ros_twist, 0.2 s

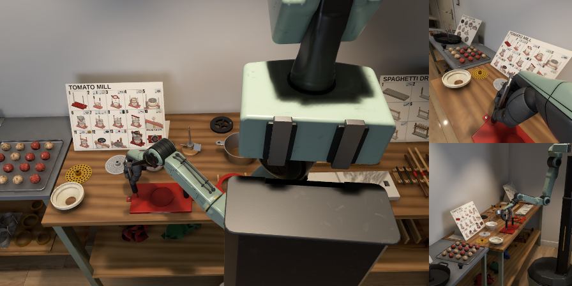R 382 492 940, -19 32 -93, 85 52 0, 13, tips 19 40 149, 31 72 150, 8 73 149, -14 50 72. Base. Camera -397 98 1948, 70 7 -72, 9 -100 -2

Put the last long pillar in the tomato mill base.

twist: {linear: {x: 0.001, y: 0.000, z: -0.135}, angular: {x: 0.01, y: 0.00, z: -0.02}}
gripper: {position: 0.000}
thumb: {thumb_x: 0.000, thumb_y: 0.000, thumb_z: 0.000}
index: {index_x: 0.000, index_y: 0.000, index_z: 0.000}
middle: {middle_x: 0.000, middle_y: 0.000, middle_z: 0.000}
ring: {ring_x: 0.000, ring_y: 0.000, ring_z: 0.000}
cmd_vel: {linear: {x: 0.000, y: 0.000}, angular: {z: 0.00}}
